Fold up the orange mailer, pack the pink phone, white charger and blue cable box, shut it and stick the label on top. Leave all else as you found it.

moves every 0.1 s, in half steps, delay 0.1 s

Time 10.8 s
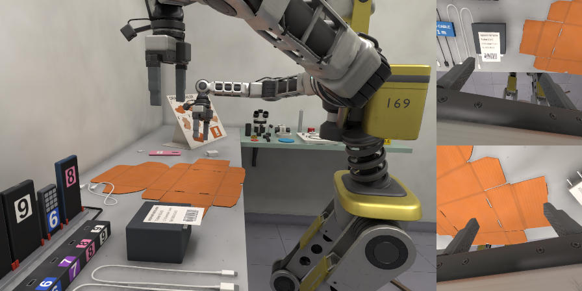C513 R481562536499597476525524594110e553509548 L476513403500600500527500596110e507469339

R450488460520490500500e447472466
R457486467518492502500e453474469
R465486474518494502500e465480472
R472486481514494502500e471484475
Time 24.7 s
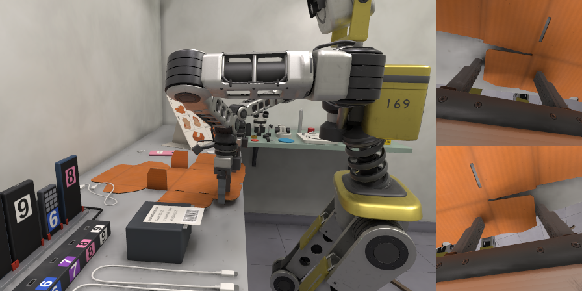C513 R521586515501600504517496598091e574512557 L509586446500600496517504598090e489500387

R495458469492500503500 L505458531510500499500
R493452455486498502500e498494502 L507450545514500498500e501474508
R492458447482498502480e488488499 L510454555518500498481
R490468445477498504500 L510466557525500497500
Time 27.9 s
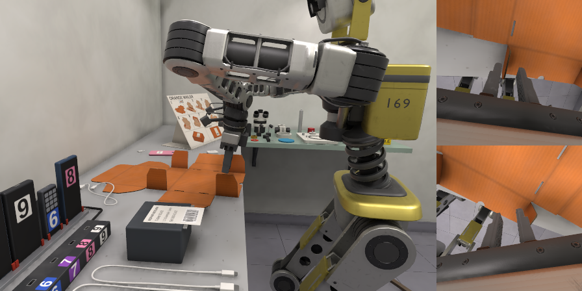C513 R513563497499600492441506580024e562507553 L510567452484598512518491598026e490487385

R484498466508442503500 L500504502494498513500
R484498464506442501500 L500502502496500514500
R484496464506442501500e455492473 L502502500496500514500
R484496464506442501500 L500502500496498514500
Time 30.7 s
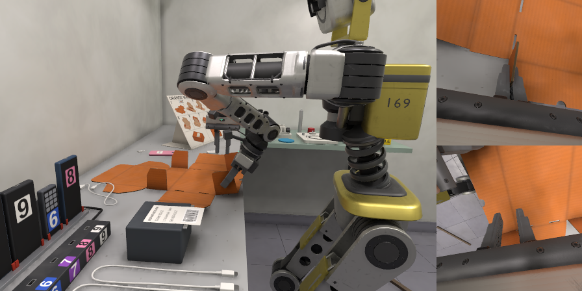C513 R507562484500600500402500517024e546506544 L507579453454589508518501598002e491497397

L483494504492498449500
L484496502490500449500
L484498502490500449500
L484500502492500449500
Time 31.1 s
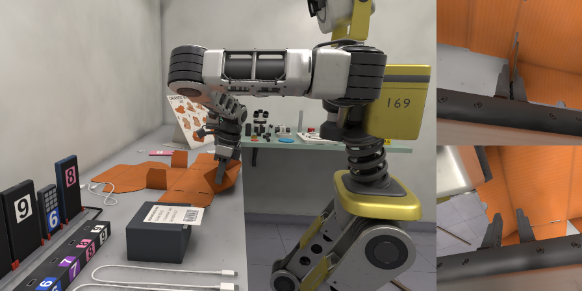C513 R507562484500600500402500518024e546506544 L503578454491600501517500598002e489498388

L484502502492500449500
L484504502490500449500
L483506504490500449500
L484508502490500449500
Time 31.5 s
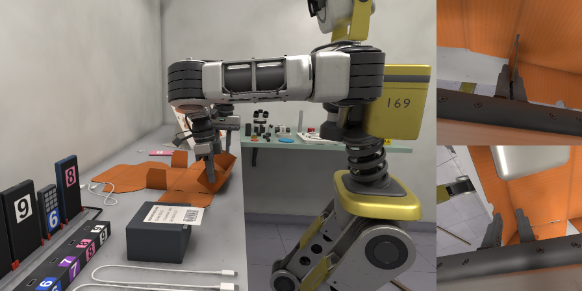C513 R507562484500600500402500518024e546506544 L499578455530595495517500599002e490507390

R500504496 L486510502489500451500
R496516483 L488510503491500457500e521532563
R493530469 L490510501492502463500e527528567
R492542465 L490508501493500469500e533530566
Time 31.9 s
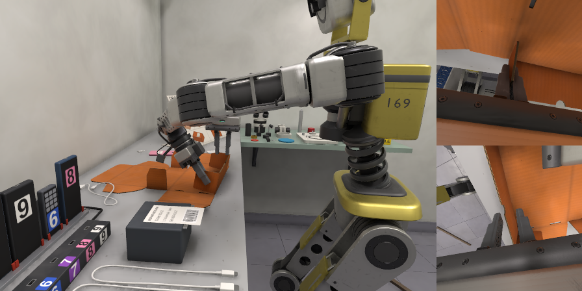C513 R507565481500600500402500517024e544508541 L496579456561578489517500599002e495515402

R494560477 L496506500496500481500
R497576492
R500582500
R500574500500498500495
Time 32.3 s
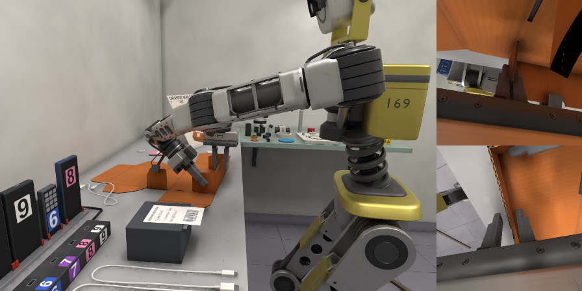C513 R506579477500600500402500518024e542516538 L495580456570571488518500598002e498518408

R500544500
R500514500500500502495
hold
R500498500500500500495
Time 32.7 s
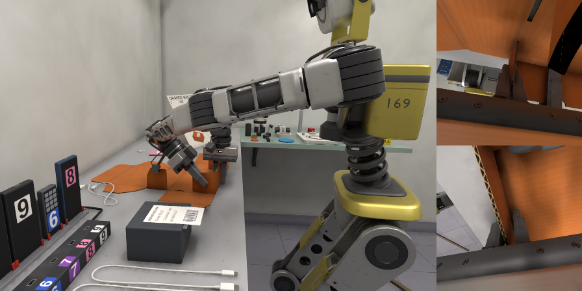C513 R506587477500600500401499517014e543519537 L495580456570571488518500598002e498518408

hold
R500498500500500500497
R500500500
R500500500500500500497 L500502500500500500520
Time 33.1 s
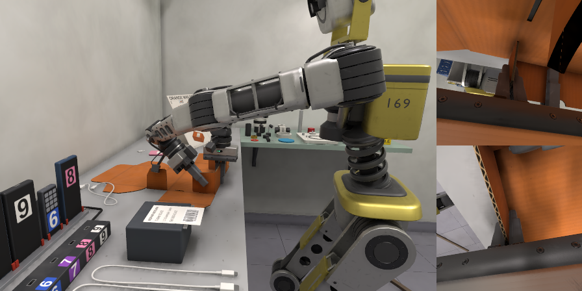C513 R506587477500600500401500517003e543519537 L495580456570571488518500598002e498518408

hold
hold
R500500500500500500504
L498496500500500504504
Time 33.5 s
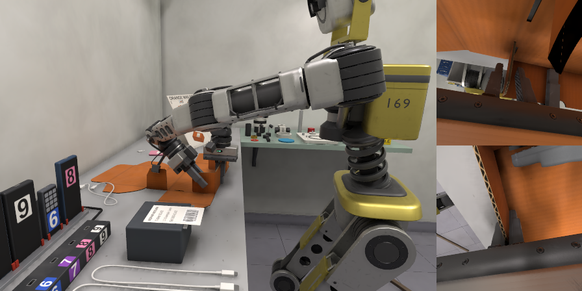C513 R506587477500600500401499517003e543519537 L495580456570571488518500598022e498518408

L498478500502500516500
L498460500505500529500
L500450498506500537500
R500504500 L500442500507500545500
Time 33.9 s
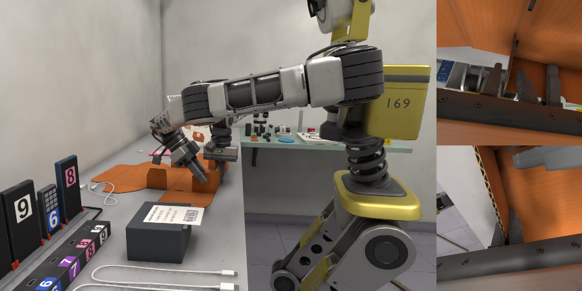C513 R506587477499600500401499517003e543519537 L495574456558581489518500598026e492509397

L492448503514510542500e485430452
L473474505521532526500e494462483
L455496507523548513500e500492502
L449502508521554510500
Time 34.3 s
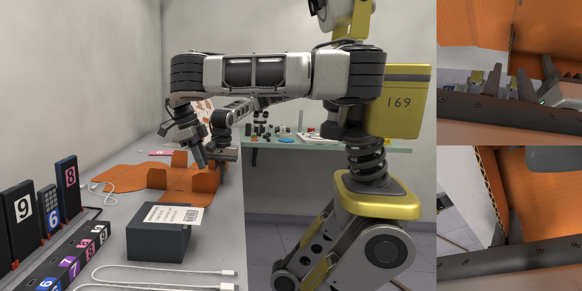C513 R506587477499600500401499517003e543519537 L491566456534594494533494594026e490500392

L451498509519556510540
L451500509517556512540
L449502508517556512540
L449500508517558512522
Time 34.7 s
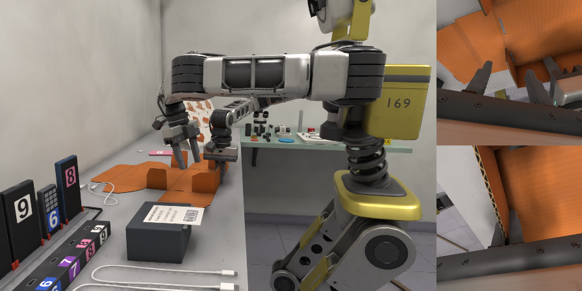C513 R506587477499600500401499517003e543519537 L479566458523597496570486570079e490500394

L451498509515558514500e500494514
Re498496500 L451498509513558513500e502492514
L449498508511558513500
L449500508509558513500
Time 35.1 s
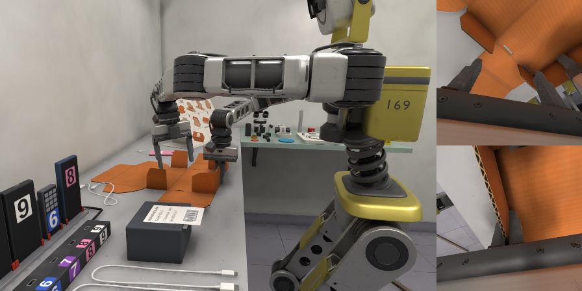C513 R506587477499600500401499517003e543518537 L468565460513599498594489532088e491499397

L451502511506558515500
L449498508506558515500
L459498508505548513500
L479500504501524506500
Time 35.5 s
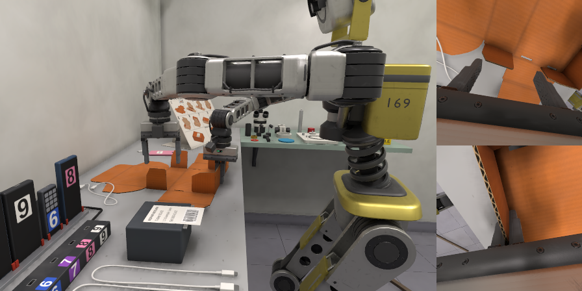C513 R505587477499600501401499517003e543518537 L457565462502600500599498489088e492500400

hold
hold
hold
hold
L498526500
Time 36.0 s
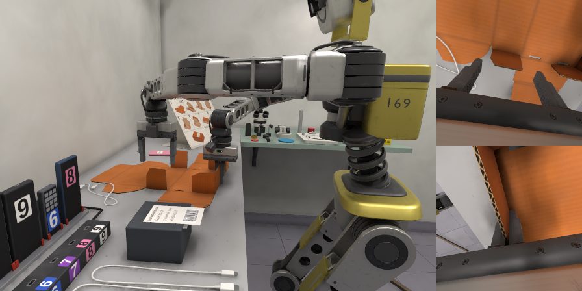C513 R505587477499600501401499517003e543518537 L456565462500600500599500483088e492500401

L498554500
L500564500e505530513
L502558498e505524509
L510536497
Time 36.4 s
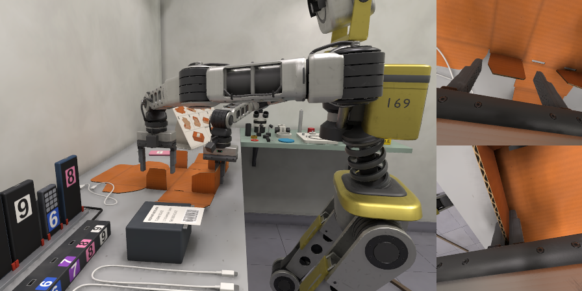C513 R505587477499600501401499517003e543518537 L456576462500600500599500483088e493507403

L519510496
L521494496
L523488496
L525482497
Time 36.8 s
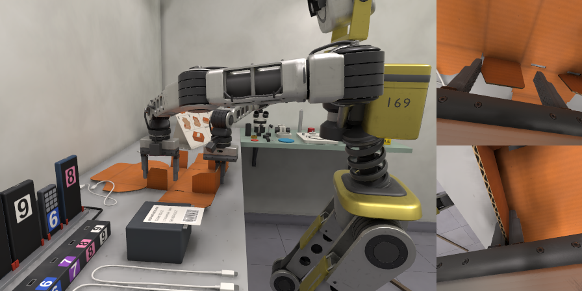C513 R506587477500600500401500516003e543518537 L459578461499600500599501483089e492506399

L526478497
L533476496
L541476496498502496497
L547480495
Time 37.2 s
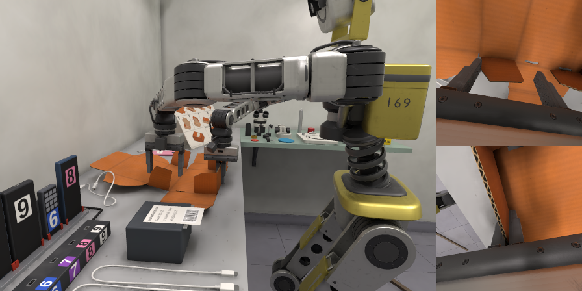C513 R506587477501600500401501515003e543518537 L463572460498600501599502483089e491502394

L549486493498500496491
L549492493e496484483
L549500493499500494489
L547508491
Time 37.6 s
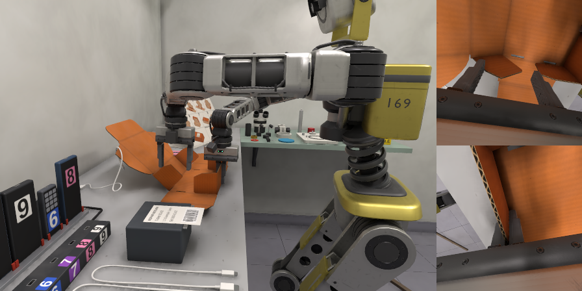C513 R506587477501600500401501515003e543519537 L472568459497600500598503483069e490498390

L543518491499500494493
L539526492
L535532494
L521528494
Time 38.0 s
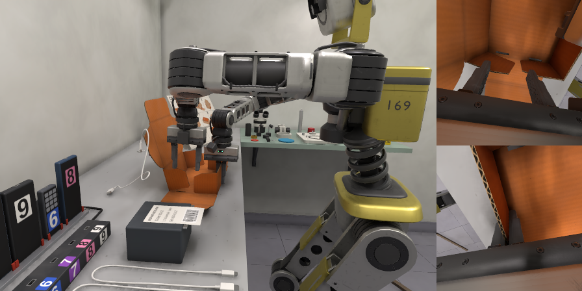C513 R506587477500600500401500515003e543519537 L481569458498600500598502483061e489498388

hold
L500518496
hold
hold
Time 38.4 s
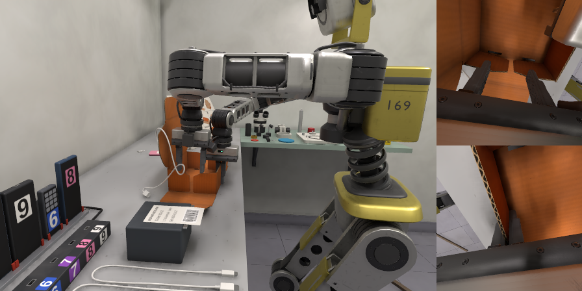C513 R506587477500600500401500516003e543519537 L482570458498600500598502483061e489499388

hold
hold
hold
hold
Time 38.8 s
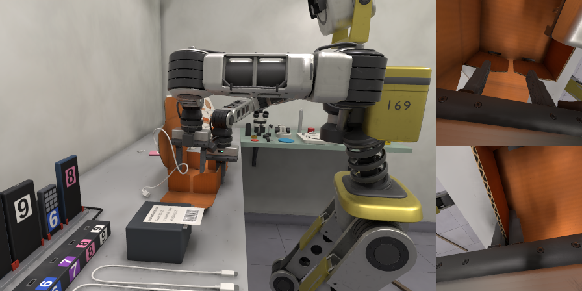C513 R506587477500600500401500515003e543519537 L482570458498600500598502483061e489499388

hold
hold
hold
hold
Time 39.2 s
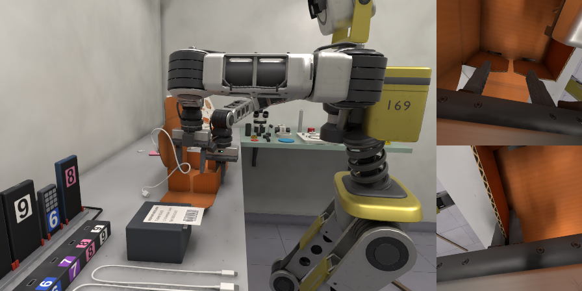C513 R506587477500600500401500515003e543519537 L482570458498600500598502483061e489499388

hold
hold
hold
R496504504500504500519
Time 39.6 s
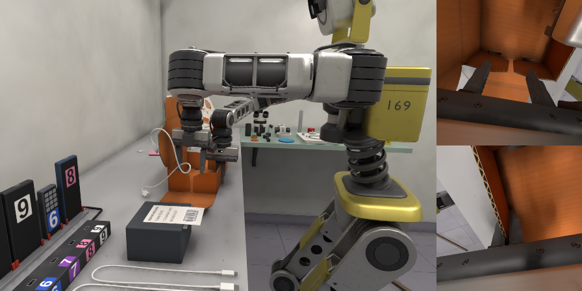C513 R506587477500600500401500515003e543519537 L482570458498600500598502483061e489499388

hold
hold
hold
R498496500
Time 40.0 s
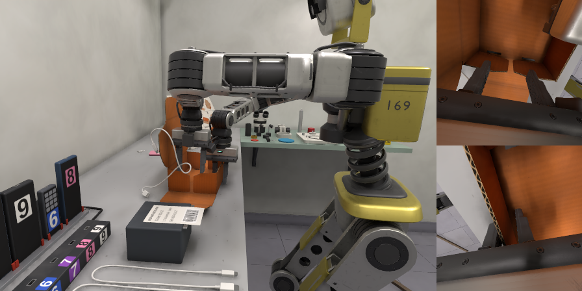C513 R506587477499600500401499517022e543519537 L483570458499600500598501483061e489499388

R498476500
R498454500
R498444500
R500442502
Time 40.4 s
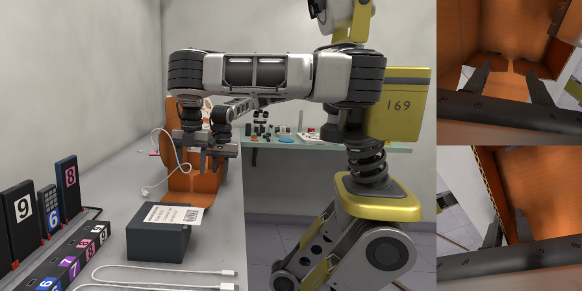C513 R506580477499600500401499517022e542515538 L483570458499600500598501483061e489499388

R498432516498502500500
R496428534496508500500
R495452562488526501500
R495482586479544504478
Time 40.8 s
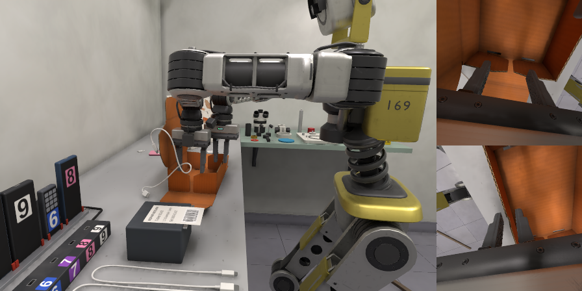C513 R505565482499600498403499522022e548509545 L483570458499600500598501483061e489499388

R493498598474552503500
R491502598474552501500e597490551
R491502598472552499500e588488538
R491500600472552497500
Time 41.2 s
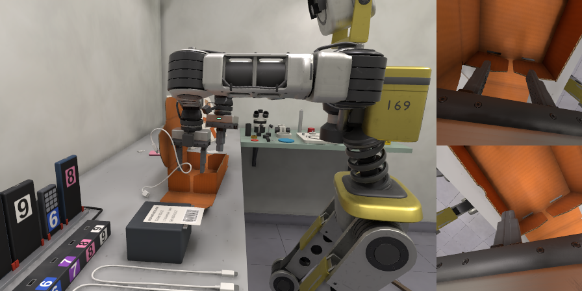C513 R504564503493598480418506557000e570508556 L483570458499600500598501483061e489499388

R493502600471552493500
R491504598469550491500
R490514595469548489500
R488524593469548487500
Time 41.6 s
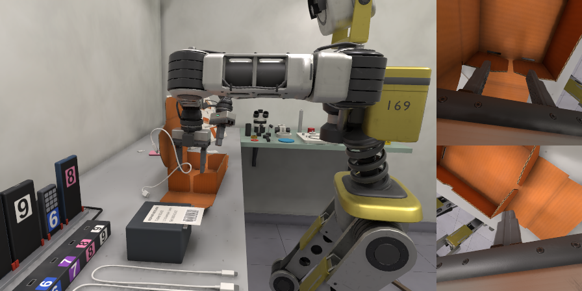C513 R503565525486591462447526581000e581508559 L483570458499600500598501483061e489499388

R486530593469546485500
R486532591468544482500
R487534585468542482500
R487534581470538483500
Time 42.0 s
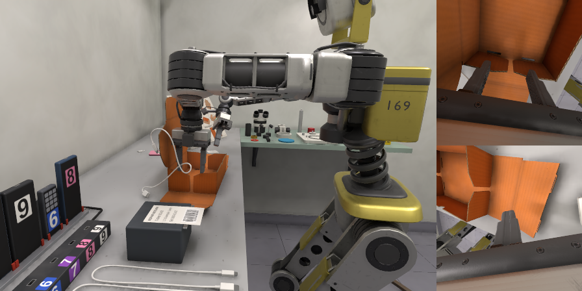C513 R500571545481582446481551584000e578513558 L483570458499600500598501483061e489499388

R489552561479528486500
R492578535491514493500
R496566516
R497530506500502498500
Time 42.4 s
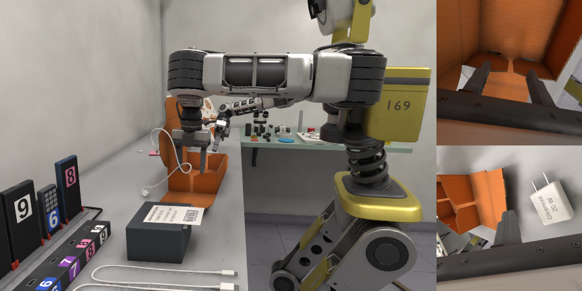C513 R498584556477575438500563577000e568521553 L483570458499600500598501483061e489499388

hold
hold
hold
hold
hold
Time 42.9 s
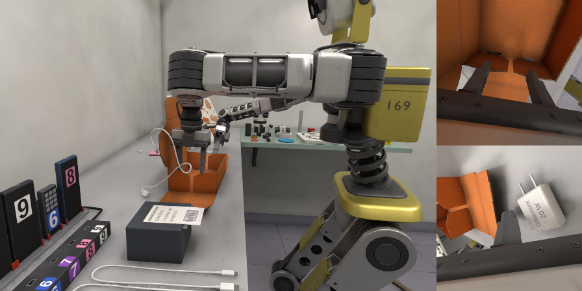C513 R498585557477576439501563577000e568521553 L483570458499600500598501483061e489499388

R498502502
hold
hold
R490504465500498500500e513492506
R485500434e523488513
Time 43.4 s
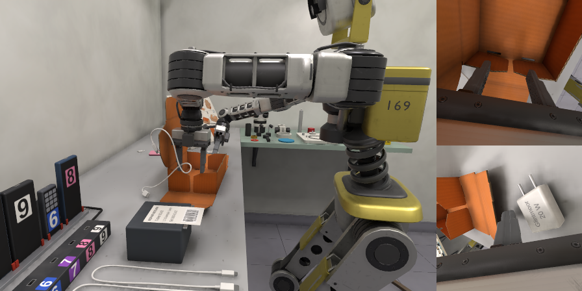C513 R497585554478576438500563578000e568520553 L483570458499600500598501483061e489499388

R488480442
R492454461
R492434461
R491426453500500500524
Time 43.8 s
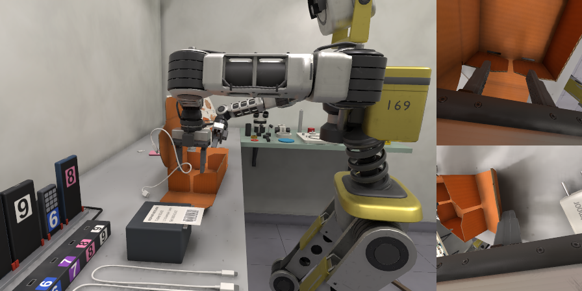C513 R496576543478576439500563578000e574516556 L483570458499600500598501483061e489499388

R488434444
R487450438498500500535
R479472435500500504500
R475490433501500508504 L498518498500500498500
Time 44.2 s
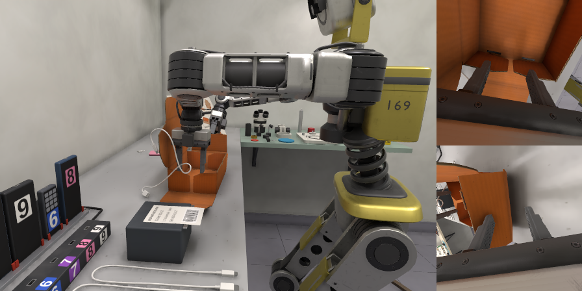C513 R493565530477576439499563578054e576512558 L483570458499600500598501483061e489499388

R470502428503500510500e490502497
R469512430505500511496e482500496
R470520442513502511500
R475526457521506510500
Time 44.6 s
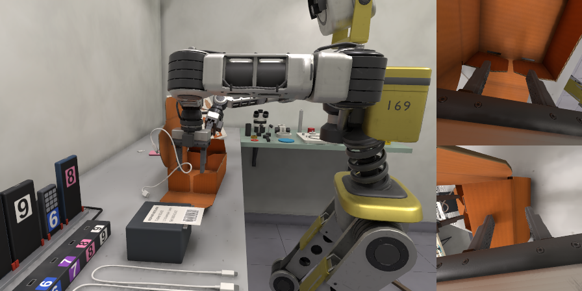C513 R487566515470577443494558581053e573512557 L483570458499600501598501483061e489499388

R481524476521508508500
R485518488517508506500
R488518497518506504500
R488520499520506504497
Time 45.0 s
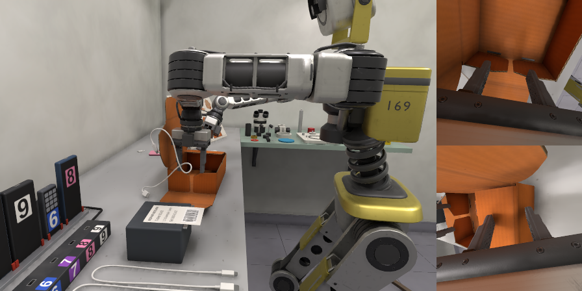C513 R484570511463582456496546589053e572512556 L482570458499600501598501483061e489499388

R486524500526510505500
R486528502532514505495
R491530505536514506500
R499534508536516504490
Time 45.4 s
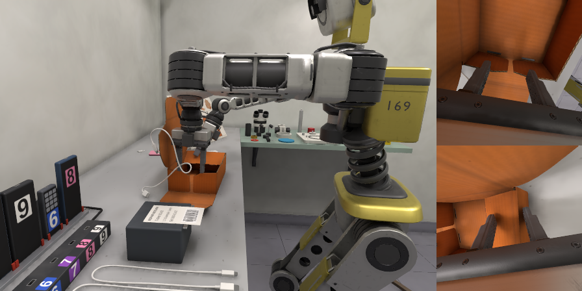C513 R482575511457588479502525597046e568512555 L482570458499600501598501483061e489499388

R501534510534516502491
R503536510530514501500
R503538510526512503500
R503538506520510502493
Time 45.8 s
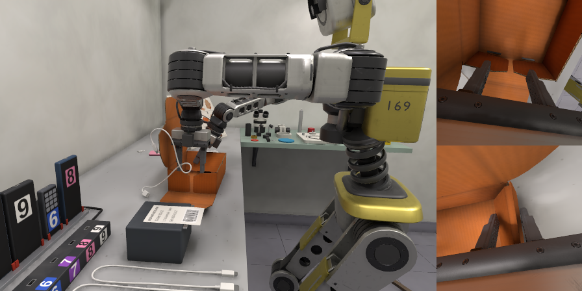C513 R482581512453588503512503599037e564514553 L482570458499600501598501483061e489499388

R503522508514506502500
R501506512510502499488
R502500516508500497500
R502502518510500497490
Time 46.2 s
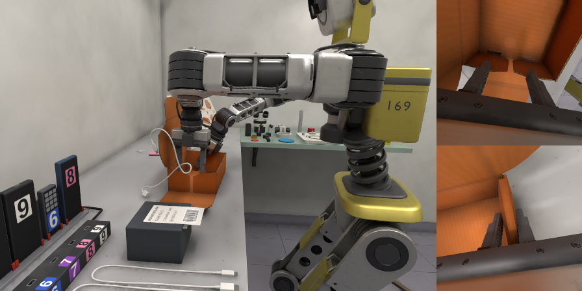C513 R483583513452587509513498599021e563516552 L482570457499600500598501483061e489499388

R502502518510502497500
R501504512508502497496
R501502510506502497500 L500518498
hold
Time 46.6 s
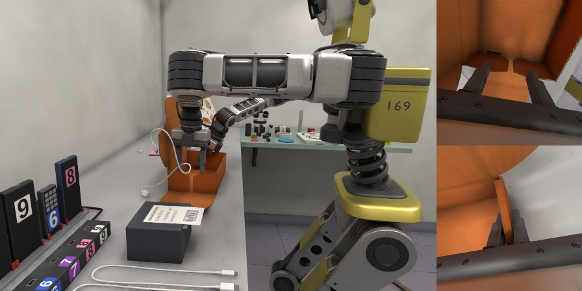C513 R483583515452587511514495599013e563515553 L482570458499600500598501482061e489499388

hold
hold
R499502506
R499502506504502498496
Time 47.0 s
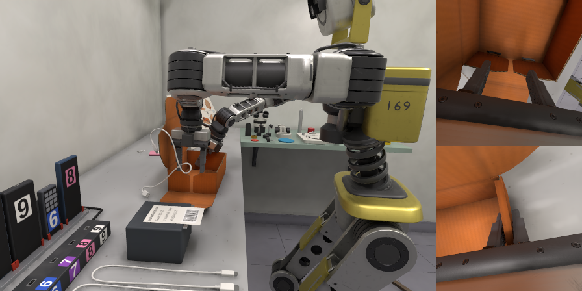C513 R483583515452587512514494599013e563515552 L482570458499600500598501482061e489499388

hold
R499502506502500498500
hold
R499504506506502497497
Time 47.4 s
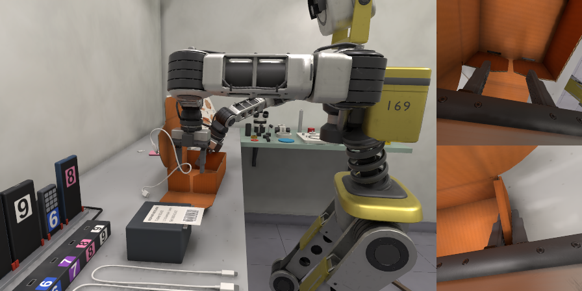C513 R483582515452587511513495599010e563515553 L482570457499600500598501482061e489499388

R500506504
R500512504
R500518504
R500524504506502497500
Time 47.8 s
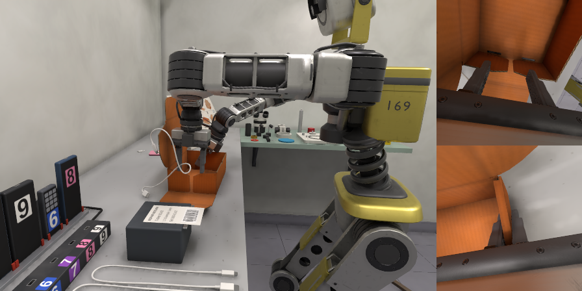C513 R483583515452587510514496599010e563516553 L482570458499600500598501483061e489499388

R500526504
R500532504
R500534504
hold
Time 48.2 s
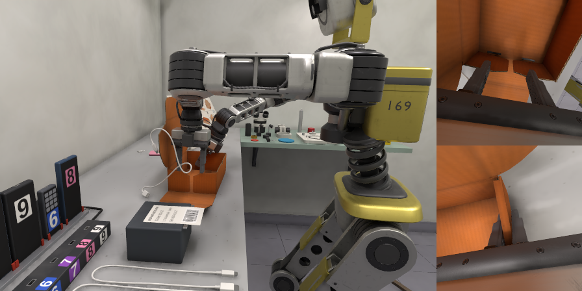C513 R483583515452587510514497599010e564516553 L482570458499600501598502483061e489499388

R500536504
R500538504
R500540504
R500542504509502495504
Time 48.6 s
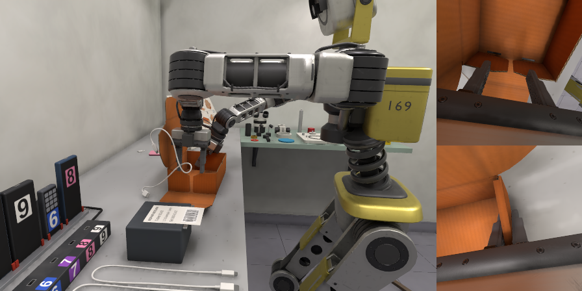C513 R483584515451587509514497599010e564516553 L482570458499600501598502483061e489499388

R500544504
hold
R494530501504502500500
hold
